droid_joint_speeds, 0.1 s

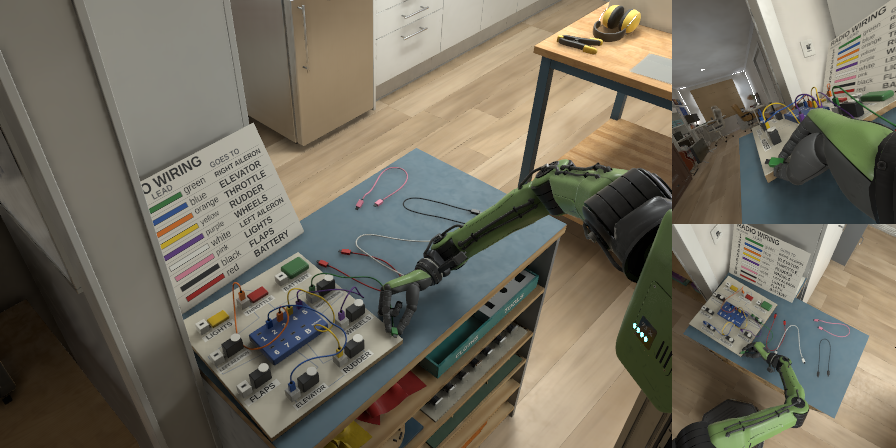R joints -35 54 74 48 102, 337 -407 903, 41 77 -49, 91 -31 27, 0, tips 15 37 125, 16 60 127, 7 44 72, -10 40 63. Torso joints 797. Base. Camera 638 396 1941, -17 -73 -66, -96 26 -4

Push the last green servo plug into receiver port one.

[-0.05, 0.08, 0.04, 0.04, 0.08, 0.99, 0.000, 0.000, 0.000, 0.000, 0.000, 0.000, 0.000, 0.000, -0.013, 0.000, 0.000, -0.013, -0.001, 0.000, 0.000, 0.00]
